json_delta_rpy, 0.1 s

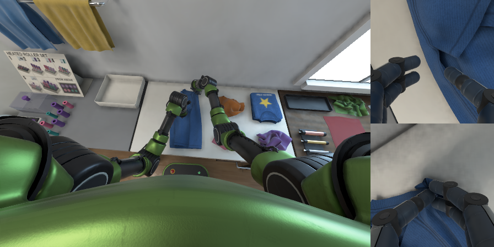R 726 -52 806, 31 -1 -95, -39 -91 -12, 0, tips 0 -5 145, 12 5 148, -12 5 145. L 522 86 845, 45 33 -83, -55 -62 -55, 31, tips 0 24 145, 12 -23 146, -12 -23 147. Base. Head 3 66. Camera 94 3 1600, 41 2 -91, 5 -100 0

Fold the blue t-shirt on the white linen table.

{"left": {"position": {"x": 2.2, "y": -0.1, "z": -0.2}, "rotation": {"roll": 0.4, "pitch": -0.7, "yaw": -3.8}}}
